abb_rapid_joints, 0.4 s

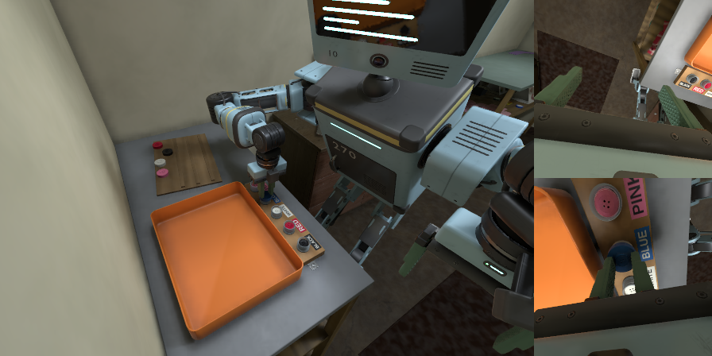R joints 109 39 -80 131 -96 98 9, 374 -136 65, 0 -1 -100, -99 16 -1, 24. L joints 0 125 48 100 -59 96 -146, 461 363 299, 0 1 -100, 0 -100 -1, 110. Torso joints 358. Base. Camera 748 319 628, -48 -59 -65, -78 62 3
T_ROB_R: MoveAbsJ [108.6,39.3,-80.4,130.6,-96.0,97.8,9.3], vmax, fine, tool0;
T_ROB_R: g_MoveTo 24.0;
T_ROB_L: MoveAbsJ [0.2,124.9,48.4,99.9,-58.8,96.3,-145.5], vmax, fine, tool0;
T_ROB_L: g_MoveTo 110.0;
Set_torso [357.6];
Set_base [0.0,0.0,0.0];

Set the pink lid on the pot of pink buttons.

T_ROB_R: MoveAbsJ [110.7,45.0,-77.1,128.8,-92.0,99.3,2.0], vmax, fine, tool0;
T_ROB_R: g_MoveTo 52.0;
T_ROB_L: MoveAbsJ [0.2,124.9,48.5,99.9,-58.8,96.3,-145.5], vmax, fine, tool0;
Set_base [-0.2,0.1,0.0];
